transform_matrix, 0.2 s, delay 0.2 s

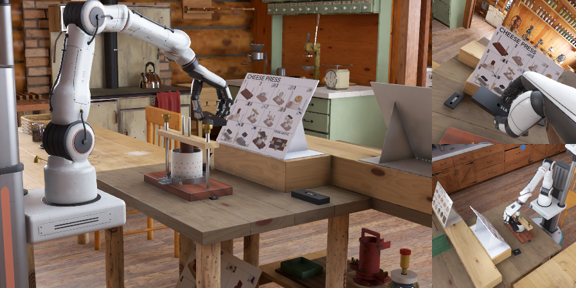R 665 139 243, 3 5 -100, 97 -23 1, 44, tips 22 36 176, 29 101 178, 6 101 177, -18 101 173, -39 101 155. Base. Camera -691 -1715 567, 59 79 -18, 80 -60 0
matrix: 0.225 0.974 0.026 0.665 0.973 -0.226 0.048 0.139 0.053 0.015 -0.999 0.243; gripper: 0.044; thumb: 0.022 0.036 0.176; index: 0.029 0.101 0.178; middle: 0.006 0.101 0.177; ring: -0.018 0.101 0.173; little: -0.039 0.101 0.155
base: 0.000 0.000 0.000

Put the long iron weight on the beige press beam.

matrix: 0.105 0.994 0.015 0.584 0.993 -0.106 0.046 0.116 0.047 0.010 -0.999 0.303; gripper: 0.030; thumb: 0.024 0.064 0.167; index: 0.029 0.084 0.174; middle: 0.006 0.095 0.175; ring: -0.018 0.097 0.172; little: -0.039 0.100 0.155
